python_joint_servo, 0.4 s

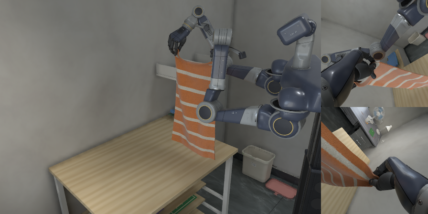R joints 19 105 -3 42 40 -113 -60, 612 -272 1427, 31 -17 -94, 48 88 0, 0, tips 17 38 125, 21 51 126, 5 48 126, -12 47 122, -28 49 109. L joints -20 87 -10 91 62 -112 -31, 371 -114 1416, 40 -37 -84, 31 92 -25, 0, tips 20 -68 115, 20 -78 125, 5 -37 119, -13 -58 121, -28 -60 110. Torso joints 687. Base. Camera 241 1145 1735, 29 -87 -39, -95 -30 -3
right.servo_j([0.328, 1.838, -0.057, 0.725, 0.698, -1.980, -1.045])
right.gripper.move(0.000)
right.move_thumb(0.017, 0.038, 0.125)
right.move_index(0.021, 0.051, 0.126)
right.move_middle(0.005, 0.048, 0.126)
right.move_ring(-0.012, 0.047, 0.122)
right.move_little(-0.028, 0.049, 0.109)
left.servo_j([-0.353, 1.523, -0.173, 1.593, 1.085, -1.947, -0.535])
left.gripper.move(0.000)
left.move_thumb(0.020, -0.068, 0.115)
left.move_index(0.020, -0.078, 0.125)
left.move_middle(0.005, -0.037, 0.119)
left.move_ring(-0.013, -0.058, 0.121)
left.move_little(-0.028, -0.060, 0.110)
torso.move(0.687)
base.move(0.000, 0.000, 0.000)

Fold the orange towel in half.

right.gripper.move(0.001)
right.move_thumb(0.021, 0.080, 0.100)
right.move_index(0.018, 0.025, 0.113)
right.move_middle(0.005, 0.037, 0.119)
right.move_little(-0.027, 0.049, 0.109)
left.move_thumb(0.020, -0.081, 0.105)
left.move_index(0.020, -0.061, 0.122)
left.move_ring(-0.013, -0.059, 0.121)
left.move_little(-0.027, -0.060, 0.110)
